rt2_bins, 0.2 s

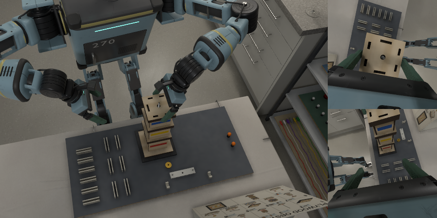R 394 -149 345, 8 56 -82, 99 -12 1, 110. L 453 60 332, -6 -41 -91, -99 11 1, 109. Base. Camera 984 -207 1250, -47 25 -84, 38 92 7

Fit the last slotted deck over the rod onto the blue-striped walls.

0 128 128 128 128 128 128 1 128 132 135 128 128 128 0 128 128 128
